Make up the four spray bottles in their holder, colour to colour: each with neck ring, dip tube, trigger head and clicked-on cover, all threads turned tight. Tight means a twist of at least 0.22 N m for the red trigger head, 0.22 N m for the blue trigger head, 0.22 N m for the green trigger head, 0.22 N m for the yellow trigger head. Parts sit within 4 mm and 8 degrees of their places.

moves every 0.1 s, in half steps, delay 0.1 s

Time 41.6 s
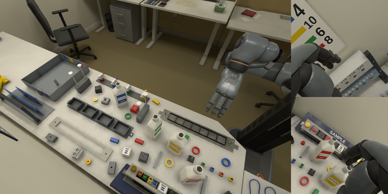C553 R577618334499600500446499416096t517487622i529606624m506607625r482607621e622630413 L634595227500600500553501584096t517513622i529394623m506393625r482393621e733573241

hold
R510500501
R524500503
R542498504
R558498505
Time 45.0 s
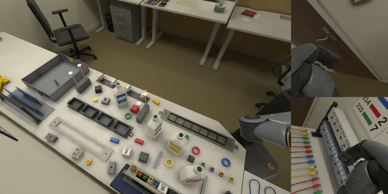C553 R652618233500600499532499405096t517487622i529606623m506607625r482607621e609633314 L763595198500600500468500595096t517513622i529394623m506393625r482393621e812573282

B500500578
B500500574
B500500570
B500500565
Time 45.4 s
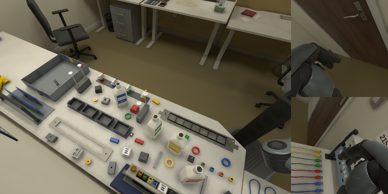C553 R680618219500600499553499415096t517487622i529606623m506607625r482607621e620633287 L796595210500600500447500585096t517513622i529394623m506393625r482393621e824573303

B500500560
B500500554
L498500500 B500500548
R498500500 B500500542
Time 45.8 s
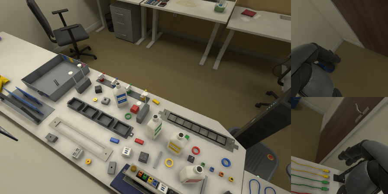C553 R703618213500600499567499426096t517487622i529606623m506607625r482607621e633633268 L819595224500600500433501574096t517513622i529394623m506393625r482393621e831573322

B500500535
L498498498 B500500528
R498500500 B500500520
B500500513
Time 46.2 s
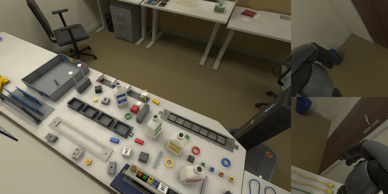C553 R717618211500600499574499433096t517487622i529606623m506607625r482607621e642633258 L831595234500600499426501567096t517513622i529394623m506393625r482393621e833573333

R496500500 L496500500
B498500501
B495500499
B490500499
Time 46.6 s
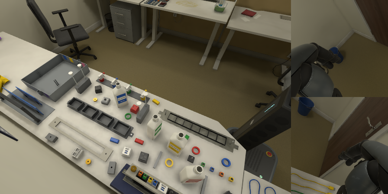C553 R718618211500600499575499434096t517487622i529606623m506607625r482607621e644633257 L832595236500600500425500566096t517513622i529394623m506393625r482393621e833573336

L498498502 B486500499
B481500500
B477500500
B473500500
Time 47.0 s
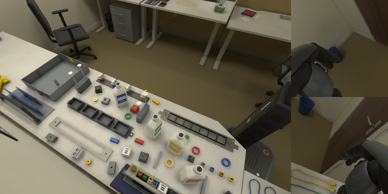C553 R713618215500600499575500434096t517487622i529606623m506607625r482607621e639633261 L827595240500600500425500566096t517513622i529394623m506393625r482393621e828573339

B469500499
B464500499
B460500499
B457500499
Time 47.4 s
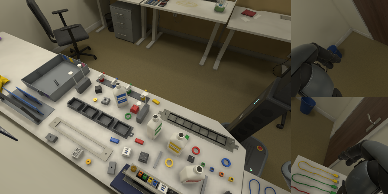C553 R702618225500600499575500434096t517487622i529606623m506607625r482607621e629633270 L816595249500600500425500566096t517513622i529394623m506393625r482393621e818573348

B454500499
B450500499
B447500499
B444500499
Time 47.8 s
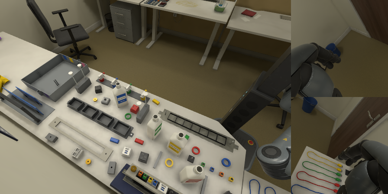C553 R686618239500600499575500434096t517487622i529606623m506607625r482607621e614633283 L800595263500600500425500566096t517513622i529394623m506393625r482393621e803573361

B441500499
B438500499
B435500499
B433500498
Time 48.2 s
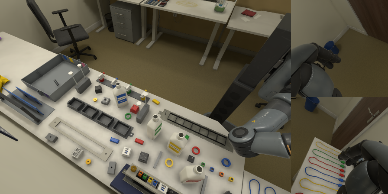C553 R666618256500600499575499434096t517487622i529606623m506607625r482607621e595633301 L780595280500600500425500566096t517513622i529394623m506393625r482393621e784573378

B432500498
B430500498
B428500499
B427500499
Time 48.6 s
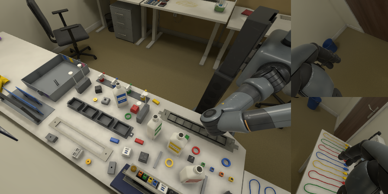C553 R643618277500600499574499433096t517487622i529606623m506607625r482607621e572633321 L757595300500600500425500567096t517513622i529394623m506393625r482393621e762573397

B426500498
B426500498
B425500498
B425500499
